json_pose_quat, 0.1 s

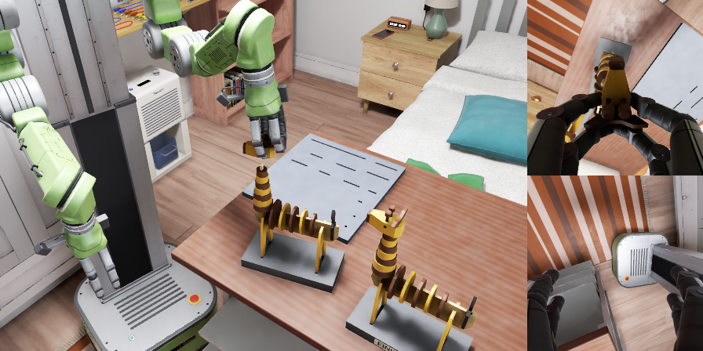R 389 -194 92, -23 0 -97, -97 1 23, 126, tips 18 -74 147, 18 74 147, -18 74 147, -18 -74 147. L 550 189 306, 15 8 -98, -67 74 -4, 23, tips 18 20 146, 18 -19 146, -18 -6 143, -18 4 142. Base. Camera 1160 -315 855, -62 48 -62, 63 78 -3
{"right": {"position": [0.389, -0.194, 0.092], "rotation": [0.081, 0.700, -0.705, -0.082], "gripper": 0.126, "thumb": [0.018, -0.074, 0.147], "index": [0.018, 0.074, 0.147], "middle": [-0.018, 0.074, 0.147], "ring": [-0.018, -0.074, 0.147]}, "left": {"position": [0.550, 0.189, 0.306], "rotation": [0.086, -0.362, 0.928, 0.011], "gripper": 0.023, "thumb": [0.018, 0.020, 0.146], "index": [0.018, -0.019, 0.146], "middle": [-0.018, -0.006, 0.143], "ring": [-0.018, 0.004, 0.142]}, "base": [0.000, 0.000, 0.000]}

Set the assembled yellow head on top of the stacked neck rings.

{"right": {"position": [0.388, -0.194, 0.092], "rotation": [0.080, 0.700, -0.705, -0.081], "ring": [-0.018, -0.073, 0.147]}, "left": {"position": [0.556, 0.177, 0.308], "rotation": [0.095, -0.294, 0.951, 0.017], "gripper": 0.008, "thumb": [0.018, -0.005, 0.134], "index": [0.018, 0.016, 0.128], "middle": [-0.018, 0.019, 0.128], "ring": [-0.018, -0.020, 0.127]}}
